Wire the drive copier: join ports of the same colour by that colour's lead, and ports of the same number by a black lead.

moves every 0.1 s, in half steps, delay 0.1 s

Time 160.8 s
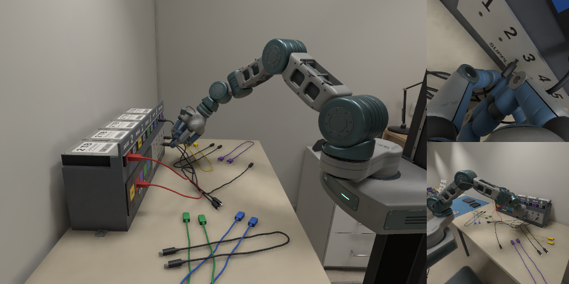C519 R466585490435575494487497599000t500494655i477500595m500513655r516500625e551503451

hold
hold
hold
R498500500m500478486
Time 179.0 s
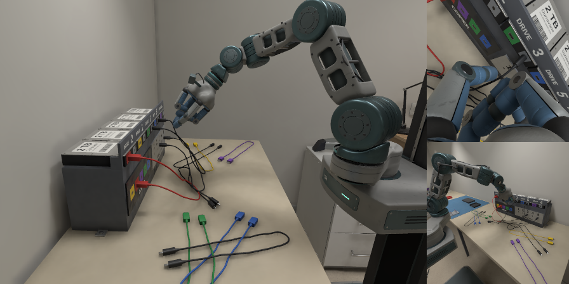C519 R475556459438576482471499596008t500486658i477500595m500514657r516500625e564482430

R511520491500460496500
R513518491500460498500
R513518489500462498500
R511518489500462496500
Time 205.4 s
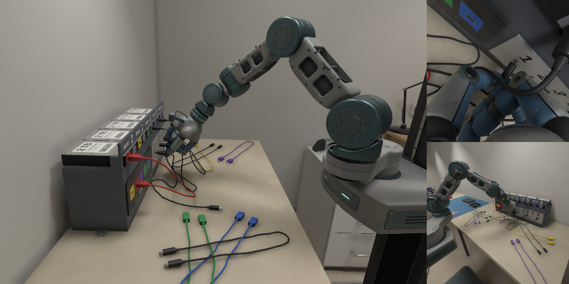C519 R465585466439579501502500600000t500496654i477500595m500511654r516500625e550491434

R470498493t500516489m500478485
hold
hold
R486494499502496504500
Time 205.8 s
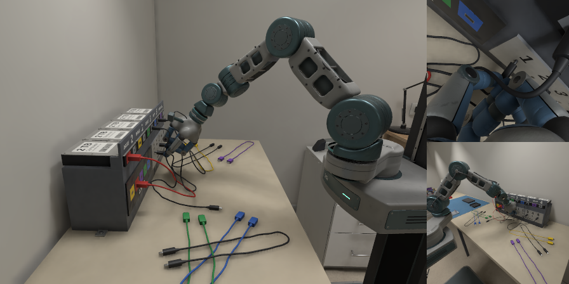C519 R465585466439579501502501600000t500497653i477500595m500510653r516500625e550491434

R498492502
R500496504
hold
R488498499
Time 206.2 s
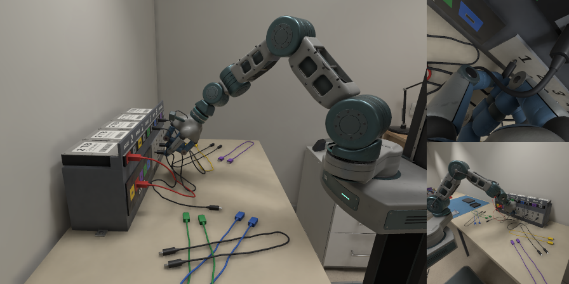C519 R465584467438579500501500600000t500497653i477500595m500511653r516500625e551490434

R476498496
R470498493
R464496493
R464496493
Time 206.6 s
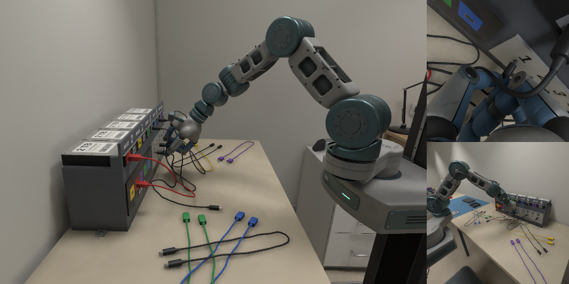C519 R465585467439579500502501600000t500497653i477500595m500510653r516500625e550491434

hold
hold
hold
hold
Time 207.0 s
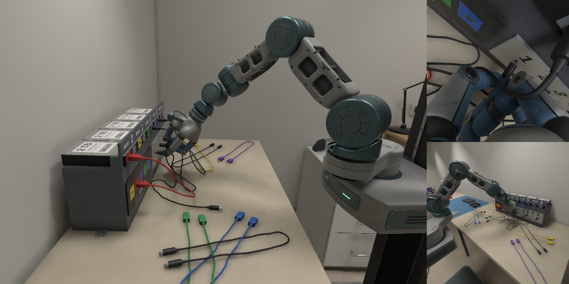C519 R465585466439580501502501600000t500497653i477500595m500510653r516500625e550491434

R464494495
R462494495
hold
hold
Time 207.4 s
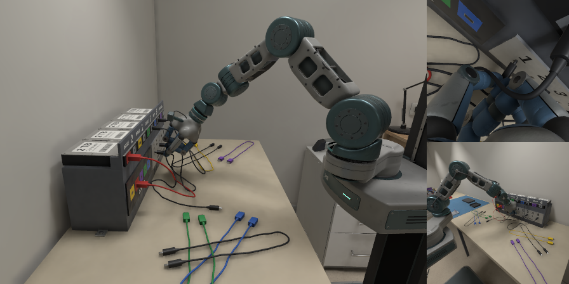C519 R464585466440580501502501600000t500497653i477500595m500510653r516500625e550491434

R470496495502498504500t500510494m500486492
R480496496502498502500
R490500497
R498500498500500500500
R498500500
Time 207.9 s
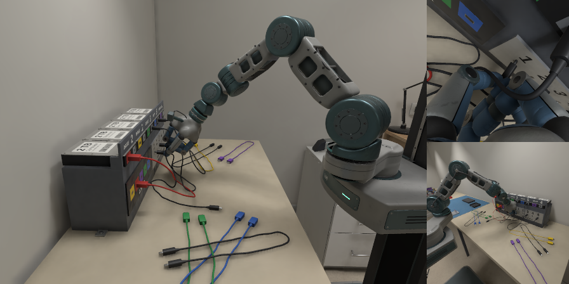C519 R465585466439580501502500600000t500497653i477500595m500511653r516500625e550490433

hold
hold
R498500500
hold
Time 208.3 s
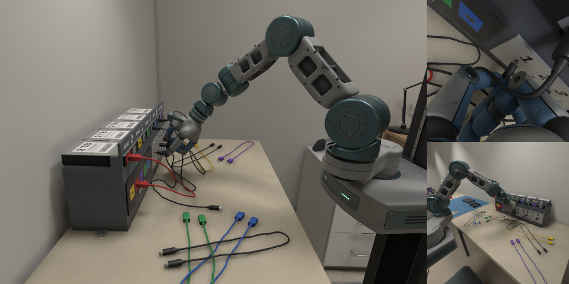C519 R465585466440580501503501600000t500497653i477500595m500511653r516500625e550490433

R506500499
R514502497
R512502497
hold
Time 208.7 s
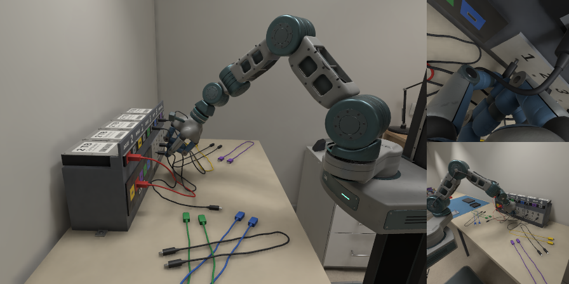C519 R467585466440580501503501600000t500497653i477500595m500511654r516500625e551489433

R500500500
hold
R500498500500502498500
R498496500501502490500
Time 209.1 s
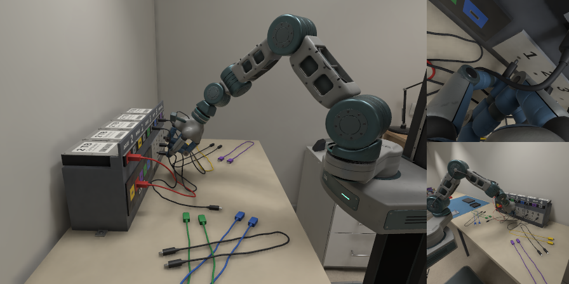C519 R467585466440580501503501600000t500497653i477500595m500511654r516500625e551489433

R496494500501500484500
R492500503
R492506505500500496500
R492510505
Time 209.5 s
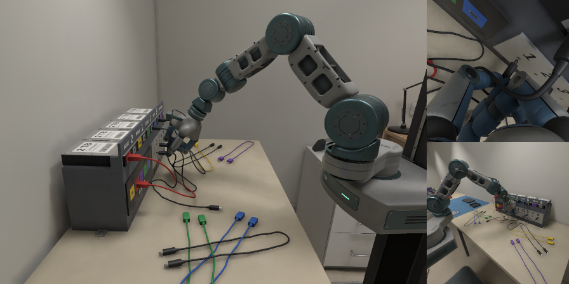C519 R466585466446584502503500600000t500497653i477500595m500511654r516500625e549489432

R492508505
R494504503
hold
hold
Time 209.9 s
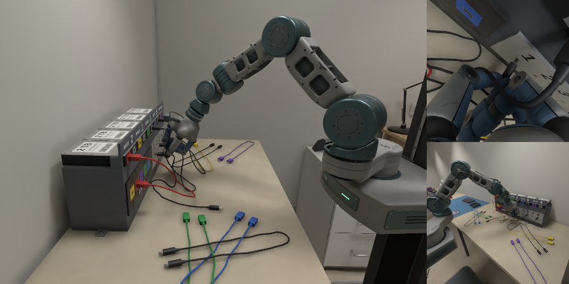C519 R465586467446584502503500600000t500497653i477500595m500511654r516500625e548490433

R502496496
R506490495500502502500
R511488493
R511490493500502500500
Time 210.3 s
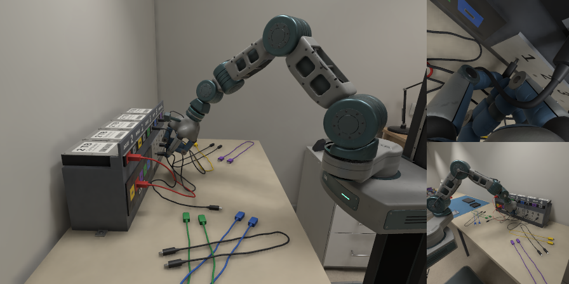C519 R466585466446584502504500600000t500497653i477500595m500511654r516500625e550489432

R506494497
hold
hold
hold
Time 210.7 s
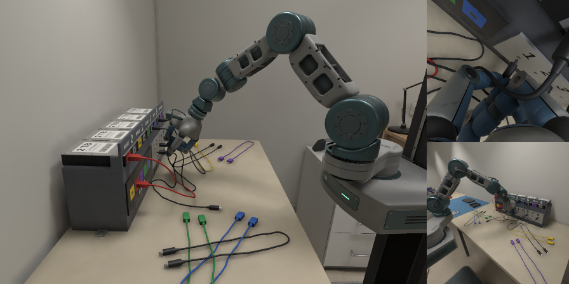C519 R467584466446584503505500600000t500497653i477500595m500511654r516500625e550488431

R498502500
R498504502498498500500
R496506504
R492508505e494514505
R490510505
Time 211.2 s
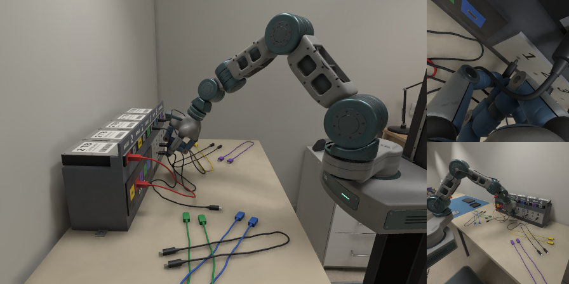C519 R466585466446584501504501600000t500497653i477500595m500511654r516500625e549490432

R492508503
R496504504
R498502502
hold
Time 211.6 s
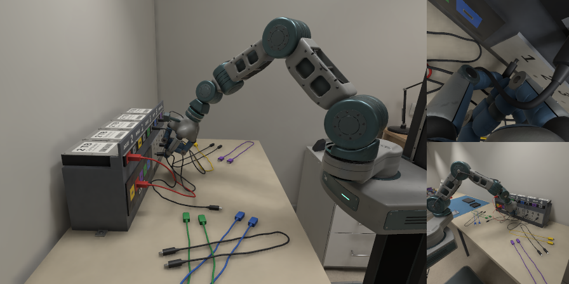C519 R465586467446584501504501600000t500497653i477500595m500511654r516500625e548491433

hold
R496498500
R494498497
R488498497
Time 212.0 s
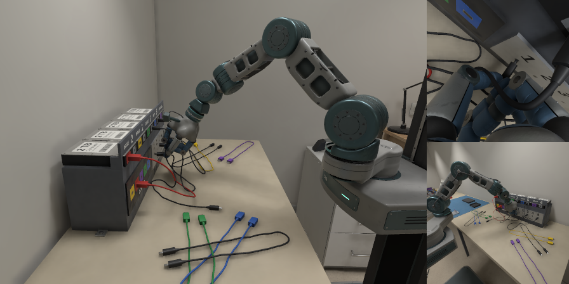C519 R464586467446584501504501600000t500497653i477500595m500511654r516500625e548491433

R482498498
R476500498
R474500496
R478500494
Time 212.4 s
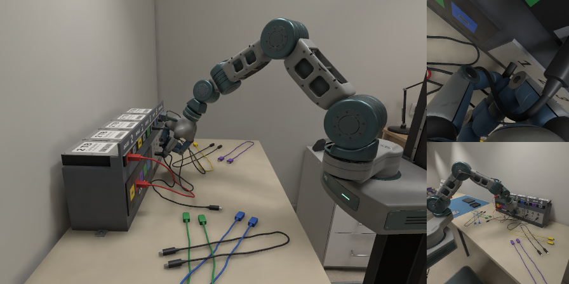C519 R462586467447585502504501600000t500497653i477500595m500511653r516500625e546492433

R482500496502498502500
R482500496
hold
R484500497i499500501r502500498
R494500499m500491495
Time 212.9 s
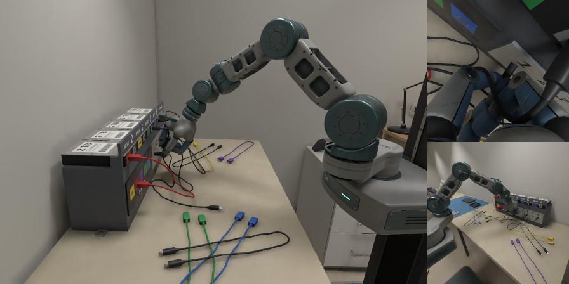C519 R462586467447585502505501600000t500497653i477500595m500511653r516500625e546492433

R504500500
R506500501
hold
hold
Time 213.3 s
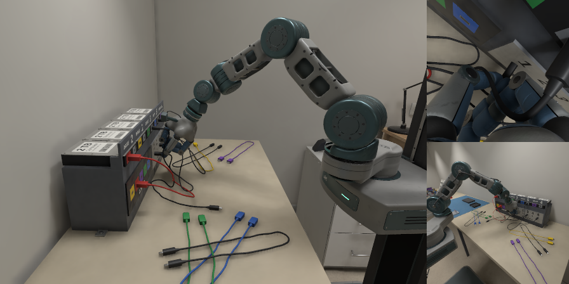C519 R463586467446584502503500600000t500497653i477500595m500512654r516500625e547491433

Rt500496502m500499500
hold
hold
Rt500497501m500499500
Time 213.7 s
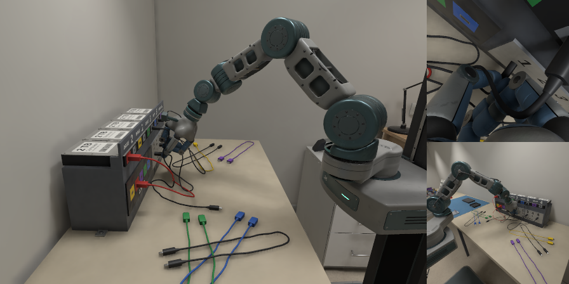C519 R463586467446584502504500600000t500494655i477500595m500513655r516500625e547491433

Rt500497501
Rt500497501
Rt500496501
hold
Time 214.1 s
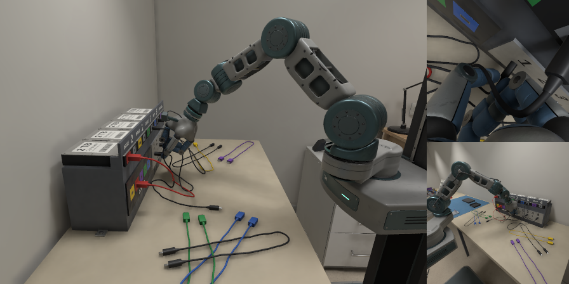C519 R463586467446584502504500600004t500490656i477500595m500513655r516500625e548491433

Rt500496501
hold
hold
R534492503i499500503m500501503r504500495
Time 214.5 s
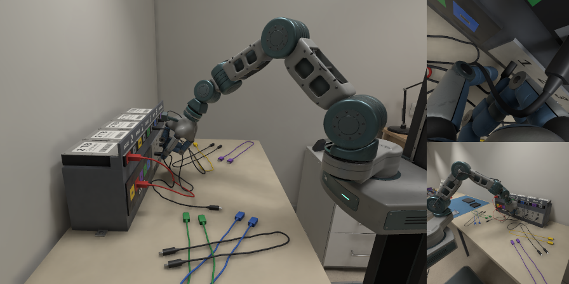C519 R463586467446584502504500600007t500486657i477500595m500513655r516500625e548491433

R568482508
R596478508
R602480503500498500500
R591486496500486498500
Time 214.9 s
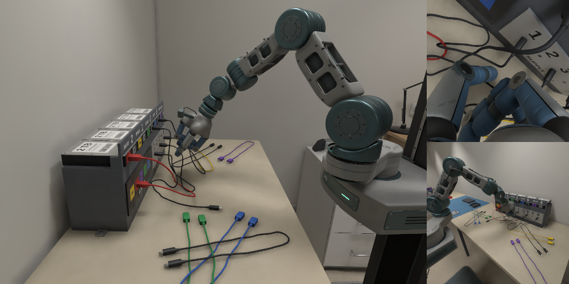C519 R481582468446584502503500600009t500486657i477500595m500514658r516500625e559484430

R571486488500472498500
R551490486498464498500
R537492485498460498500e517504518
R531494485500460496500
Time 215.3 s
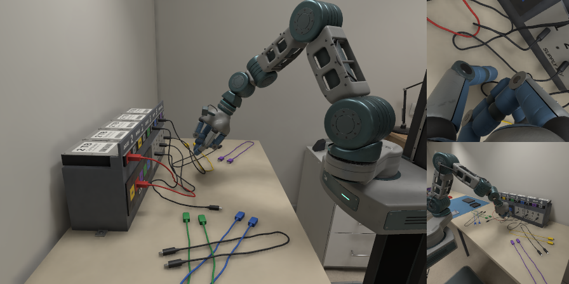C519 R493580464448585489480500598009t500486657i477500595m500514658r516500625e565482432

R530494483500460496500
R528496482500460498500
R524496482500460498500
R522496482500460498500
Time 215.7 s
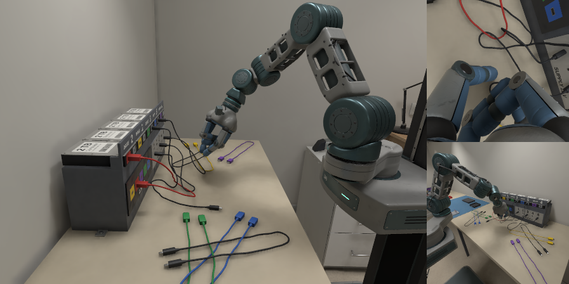C519 R499579460455586475452500588009t500486657i477500595m500514658r516500625e566482435

R516498479500460498500
R512502481502460498500
R510502481502460498500
R506502480502460498500
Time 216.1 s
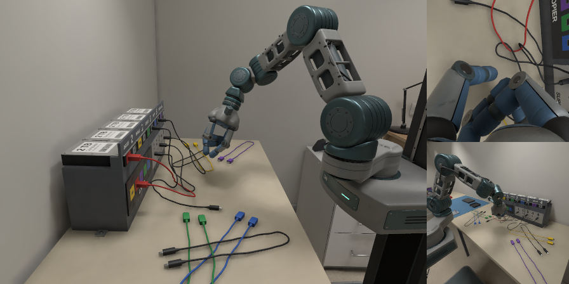C519 R502579455465587464429500570009t500486657i477500595m500514658r516500625e564484438

R502504482502460498500
R498506480502462498500
R494508479500462498500
R490508479502460498500
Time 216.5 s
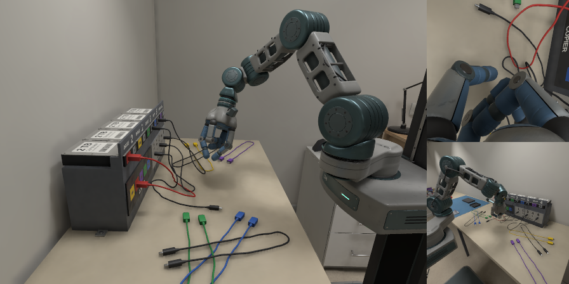C519 R502580451477587457412500547009t500486657i477500595m500514658r516500625e559486440

R488508481502460498500
R488508479502462498500
R490510479502462498500
R488510477502460500500e470524499
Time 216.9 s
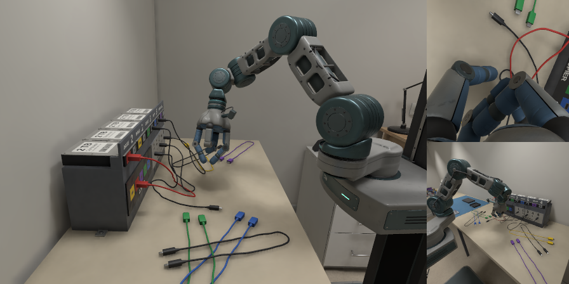C519 R500582447491588454402500519009t500486657i477500595m500514658r516500625e552490442

R488508477502460500500e472524496
R488508477502462500500
R488508477502462500500
R490510479502462500500
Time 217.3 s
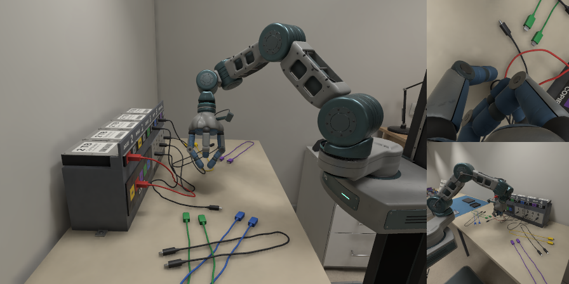C519 R498583442505589455401500490009t500486657i477500595m500514658r516500625e546494441

R488508479504462500500
R488508477504462500500
R488508477502460502500
R490510477502460502500
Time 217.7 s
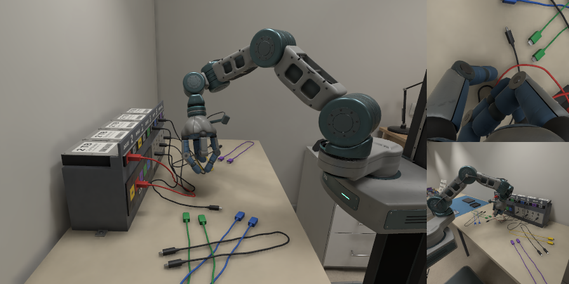C519 R496585437517590460408500462009t500486657i477500595m500514658r516500625e540498438

R490510477502462500500
R488508475502462500500
R488508477502460502500
R490508477502460502500
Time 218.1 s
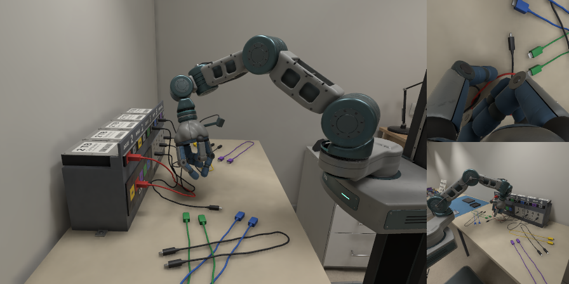C519 R494587433527591467423500437009t500486657i477500595m500514658r516500625e535502433

R490510475504462502500
R488510475504462502500
R490508475502460502500
R490508475502460502500
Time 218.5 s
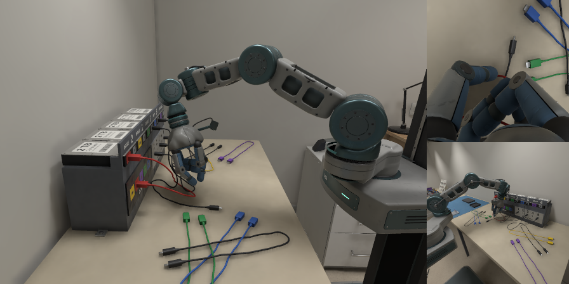C519 R492589428534591478444500417009t500486657i477500595m500514658r516500625e532508427

R490508475502462502500e488540475
R490508475502462502500e486538477
R490510477500462502500
R492510477500462502500
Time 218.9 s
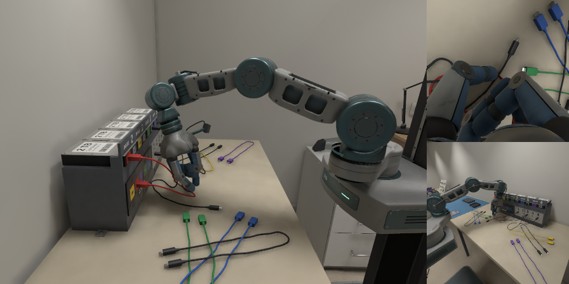C519 R490591423537592489470500405009t500486657i477500595m500514658r516500625e529516421

R492508479500464502500
R494506481500470502500
R495504486500478502500
R499502494
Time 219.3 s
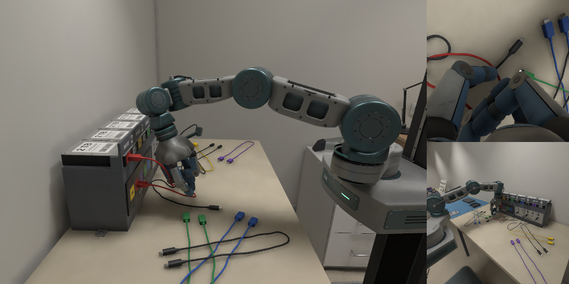C519 R488592419537593497492500400009t500486657i477500595m500514658r516500625e528521417

hold
hold
hold
R522514496500502500500
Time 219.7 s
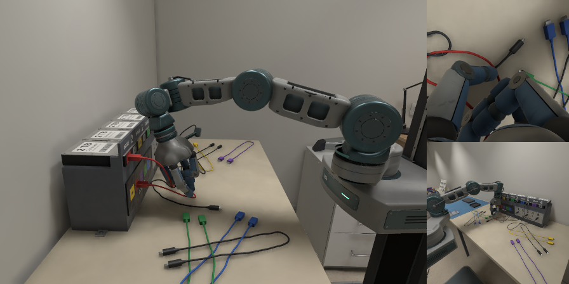C519 R488592419537593497493500400009t500486657i477500595m500514658r516500625e528521417

R545528494500504500500
R553536491500504500500
R547538494500504500500
R532538497500504500500
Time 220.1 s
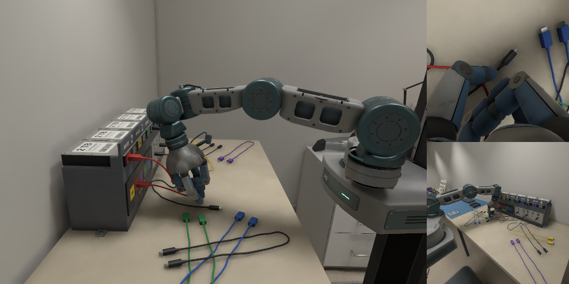C519 R498599417537593496490500400009t500486657i477500595m500514658r516500625e536528415

R520532498
R508520499
hold
R502508500t500500501m500501501
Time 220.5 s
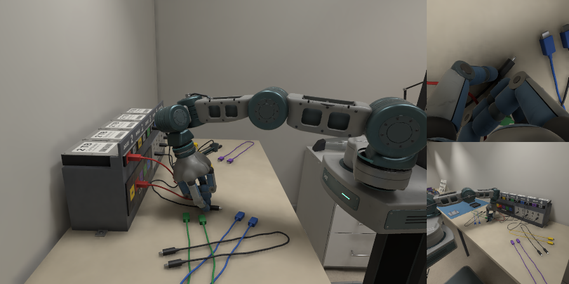C519 R500603417536593496489500401008t500486657i477500595m500513657r516500625e538532414

Rt500500502m500502501
Rt500509499m500489495
Rt500527485m500479486
Rt500526484m500480487
hold
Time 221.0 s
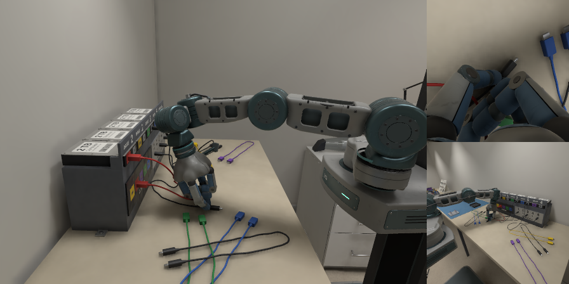C519 R500603417537593496489500401000t500496655i477500595m500509655r516500625e538532414

hold
hold
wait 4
R502478498
R504454496
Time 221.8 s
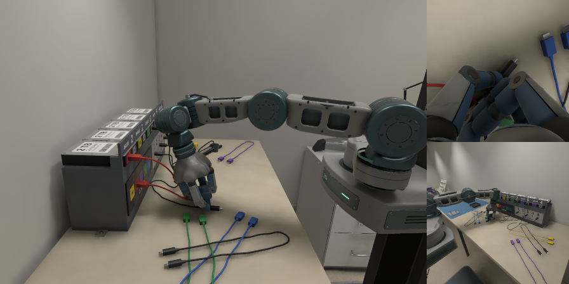C519 R501602417537593496489500401000t500497654i477500595m500510655r516500625e538531414

R506446499
R508454501
R504474500
R502490500
